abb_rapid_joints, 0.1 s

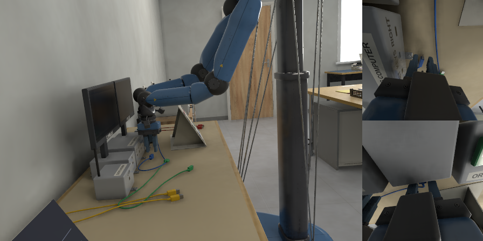R joints -15 28 54 1 -89 14, 550 -88 46, -11 -1 -99, 0 -100 1, 29. L joints -18 19 68 0 -87 -79, 524 75 41, 0 0 -100, -99 12 0, 26. Torso joints 746. Base. Camera 314 1314 411, 5 -98 -20, -100 -4 -9
T_ROB_R: MoveAbsJ [-14.6,27.9,54.5,1.3,-88.9,14.4], vmax, fine, tool0;
T_ROB_R: g_MoveTo 28.6;
T_ROB_L: MoveAbsJ [-17.5,18.6,68.3,0.0,-87.0,-79.2], vmax, fine, tool0;
T_ROB_L: g_MoveTo 25.6;
Set_torso [745.9];
Set_base [0.0,0.0,0.0];

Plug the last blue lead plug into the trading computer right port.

T_ROB_R: MoveAbsJ [-14.6,28.1,54.3,1.3,-88.8,14.4], vmax, fine, tool0;
T_ROB_R: g_MoveTo 33.6;
T_ROB_L: MoveAbsJ [-17.7,19.1,64.3,0.0,-83.5,-84.6], vmax, fine, tool0;
Set_base [0.1,0.0,0.0];
